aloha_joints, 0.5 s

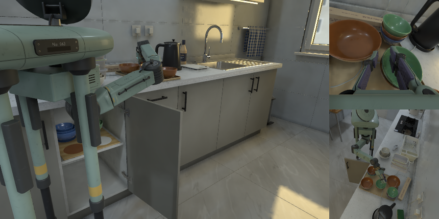R joints 30 106 -81 70 -90 46 -5, 1000 174 919, 73 45 -52, 64 -72 28, 30. Torso joints 434. Base. Camera -392 -631 1150, 86 39 -34, 42 -91 2
[0.531, 1.846, -1.414, 1.222, -1.577, 0.806, -0.080, 0.25, 0.434, 0.000, 0.000, 0.000]

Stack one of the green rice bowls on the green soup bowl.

[0.532, 1.844, -1.416, 1.225, -1.580, 0.802, -0.077, 0.00, 0.434, 0.000, 0.000, 0.000]
